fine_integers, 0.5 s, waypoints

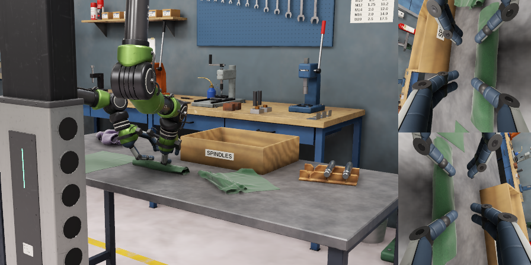R 410 -42 57, 66 42 -62, 68 0 73, 23, tips 0 -21 146, 12 19 146, -12 19 147. L 411 49 57, 66 -42 -62, -68 0 -73, 23, tips 0 20 145, 12 -19 147, -12 -20 146. Base. Camera -971 -1191 458, 79 59 -17, 60 -80 0
40989,-4199,5719,16608,20098,12014,2324,0,-2108,14551,1151,1908,14640,-1152,1945,14660,41130,4920,5694,-16519,20149,-12038,2262,0,2049,14543,1152,-1889,14655,-1151,-1957,14632,0,0,0

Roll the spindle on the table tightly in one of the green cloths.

42382,-4241,4862,16612,20097,12020,2320,0,-2080,14544,1151,1967,14634,-1151,1930,14692,42460,4920,4754,-16516,20156,-12047,2326,0,2150,14559,1151,-1923,14666,-1152,-1990,14642,-8,-11,0
